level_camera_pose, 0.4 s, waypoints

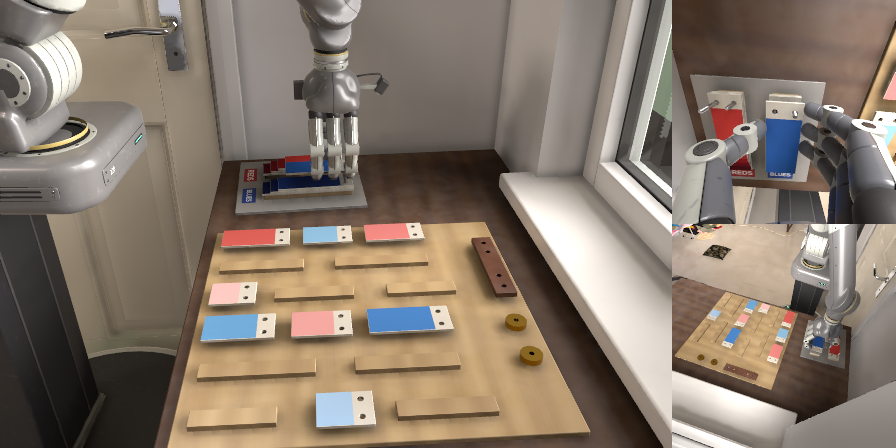R -19 476 1059, -2 100 1, 9 1 -100, 46, tips 0 -36 176, 30 34 178, 0 34 178, -30 33 178. Camera 548, -1 50 87, 100 2 0
R495619515498600501509501400046t500500500i500500500m500500500r500500500

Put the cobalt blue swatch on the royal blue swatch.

R495625515498600501509501400031t500504499i500498500m500498500r500498500
